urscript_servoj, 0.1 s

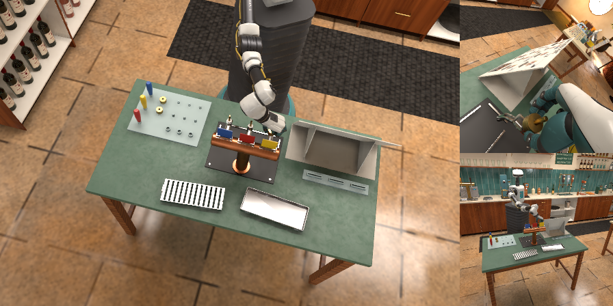R joints 58 17 52 46 -100 -69, 613 -291 228, 0 0 -100, 37 93 0, 27, tips 15 25 125, 24 67 125, 7 67 126, -10 40 66, -21 39 59. Torso joints 437. Base. Camera 1254 -804 1552, -40 21 -89, 36 93 6
servoj([1.0165, 0.2969, 0.9113, 0.8096, -1.7520, -1.2009])
rq_move(183)
set_thumb([0.015, 0.025, 0.125])
set_index([0.024, 0.067, 0.125])
set_middle([0.007, 0.067, 0.126])
set_ring([-0.010, 0.040, 0.066])
set_little([-0.021, 0.039, 0.059])
set_torso([0.437])
set_base([0.000, 0.000, 0.0000])

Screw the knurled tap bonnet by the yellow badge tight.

servoj([0.9423, 0.3057, 1.0459, 0.8049, -1.7162, -1.0451])
rq_move(186)
set_thumb([0.015, 0.024, 0.124])
set_index([0.024, 0.063, 0.125])
set_middle([0.007, 0.066, 0.125])
set_little([-0.022, 0.039, 0.059])
